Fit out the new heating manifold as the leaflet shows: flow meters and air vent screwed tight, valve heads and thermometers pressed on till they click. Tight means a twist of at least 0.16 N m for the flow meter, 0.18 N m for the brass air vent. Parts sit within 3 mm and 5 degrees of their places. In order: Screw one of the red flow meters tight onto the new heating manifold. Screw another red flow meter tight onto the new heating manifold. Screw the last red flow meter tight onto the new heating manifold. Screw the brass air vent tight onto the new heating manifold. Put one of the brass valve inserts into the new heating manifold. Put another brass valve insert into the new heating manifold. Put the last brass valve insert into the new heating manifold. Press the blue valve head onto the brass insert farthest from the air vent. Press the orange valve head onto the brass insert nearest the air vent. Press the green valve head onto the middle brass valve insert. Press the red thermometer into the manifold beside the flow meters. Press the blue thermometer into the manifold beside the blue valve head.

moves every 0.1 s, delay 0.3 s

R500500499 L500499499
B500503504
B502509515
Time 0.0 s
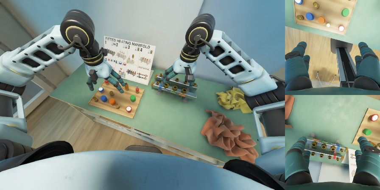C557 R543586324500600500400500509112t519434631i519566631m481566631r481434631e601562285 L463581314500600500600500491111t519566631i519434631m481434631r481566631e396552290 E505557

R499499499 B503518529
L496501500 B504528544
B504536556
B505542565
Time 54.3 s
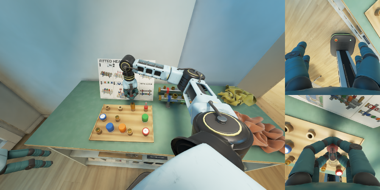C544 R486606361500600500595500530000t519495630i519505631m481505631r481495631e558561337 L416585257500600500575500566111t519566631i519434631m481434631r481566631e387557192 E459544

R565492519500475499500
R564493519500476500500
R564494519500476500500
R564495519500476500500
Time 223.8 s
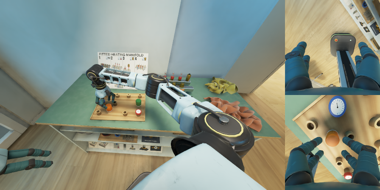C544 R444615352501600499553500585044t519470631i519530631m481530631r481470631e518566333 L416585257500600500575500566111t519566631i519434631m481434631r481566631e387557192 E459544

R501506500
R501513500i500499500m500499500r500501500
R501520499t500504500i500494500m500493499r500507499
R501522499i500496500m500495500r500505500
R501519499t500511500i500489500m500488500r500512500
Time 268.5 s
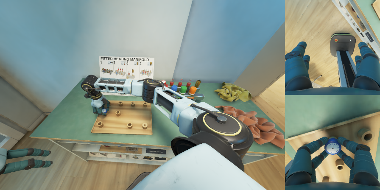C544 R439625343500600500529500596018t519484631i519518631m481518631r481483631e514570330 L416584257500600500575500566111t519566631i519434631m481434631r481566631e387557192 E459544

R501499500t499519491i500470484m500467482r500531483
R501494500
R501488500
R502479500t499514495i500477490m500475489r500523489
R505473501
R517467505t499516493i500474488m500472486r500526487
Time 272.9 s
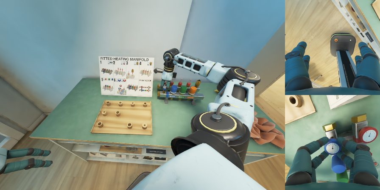C544 R541605380500600500534500594016t519484630i519517630m481517631r481484631e590552321 L415584257500600499575500566111t519566631i519434631m481434631r481566631e386557192 E459544

R500508499t499512496i502481492m502478490r502521491
R500507499i502481492m502478490r502521491
R500508499t499514495i502478490m502475488r502524489
R500509499t499516493i502475488m501473486r502526487
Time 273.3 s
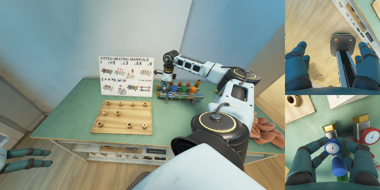C544 R541607380500600500534500594016t519484630i519517630m481517631r481484631e590552321 L415584257500600500575500566111t519566631i519434631m481434631r481566631e386557192 E459544

R500510499t499517492i501473486m501470484r501529485
R500510499i502473486m501471484r502528485
Ri502473486m502471484r502528485
Rt499517492i502472485m502470483r502529484
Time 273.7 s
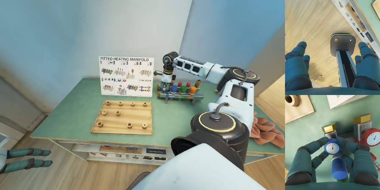C544 R541609380500600500534500594016t519485630i519516630m481516631r481484630e590552321 L415584257500600500575500566111t519566631i519434631m481434631r481566631e386557192 E459544

Rt499519491i500471484m500469483r500530483
Ri500470484m500468482r500531483
Rt499520490i500469483m500467481r500532482
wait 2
R500505500i500469482r500532481
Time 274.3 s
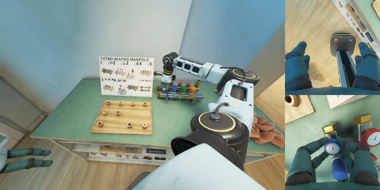C544 R541609381500600501534499594015t519485629i519516630m481516630r481485630e590553322 L415585257500600500575500566111t519566631i519434631m481434631r481566631e387557193 E459544

R500502500t499520490m500466480
R500499500
R500497500
R500496499
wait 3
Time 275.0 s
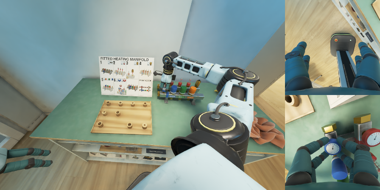C544 R541609380500600500534500594015t519485629i519516630m481516630r481485630e590553322 L415584257500600499575500566111t519566631i519434631m481434631r481566631e386557192 E459544

R500499498
hold
hold
hold
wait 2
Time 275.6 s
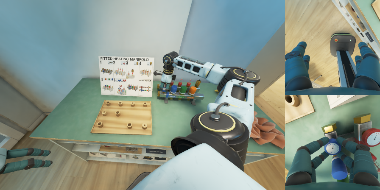C544 R541609380500600500534500594015t519485629i519516630m481516630r481485630e590552321 L415584257500600499575500566111t519566631i519434631m481434631r481566631e386557192 E459544

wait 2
Rt499515494i500477489m500475488r500524488
Rt500504499i500493498m500492498r500507498
Rt500499500i500501500m500501500r500499500
Rt500497500i500503500m500503500r500497500
Rt500495500i500505500m500505500r500494500
Rt499491501i500508500m500508500r500491500
Rt499490501i500509500m500508500r500490500
Rt499494501i500506501r500494501
Ri500502500m500502500r500498500
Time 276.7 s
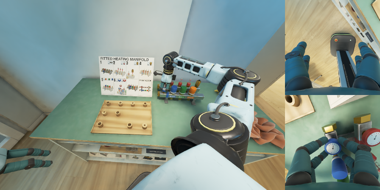C544 R541609380500600500534500594022t520482630i519520630m481520631r481481630e590552321 L415584257500600499575500566111t519566631i519434631m481434631r481566631e386557192 E459544

hold
Ri500499500m500499500r500501500
R500499499
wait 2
R500491499
R500482499t500494500i500506500m500506500r500493500
R500467495t500488500i500512500m500512500r500488500
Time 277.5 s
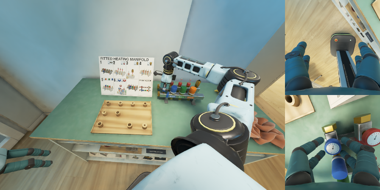C544 R541609380500600500534500594037t518474631i519527631m481526631r481474631e590552321 L415584257500600499575500566111t519566631i519434631m481434631r481566631e386557192 E459544

R500456489
R500447480
R501445471
R501447463
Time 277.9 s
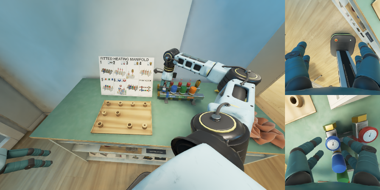C544 R541603379500600500534500594051t518466631i519533631m481533631r481467631e590552321 L415584257500600499575500566111t519566631i519434631m481434631r481566631e386557192 E459544

R501451457
R501457456
R501464457
R501474465
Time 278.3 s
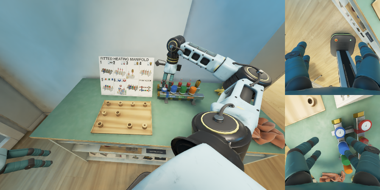C544 R541588373500600501534499594060t518462631i519538631m481538631r481462631e593549318 L415584257500600499575500566111t519566631i519434631m481434631r481566631e386557192 E459544

R501482474
R500490485
R500495492
hold
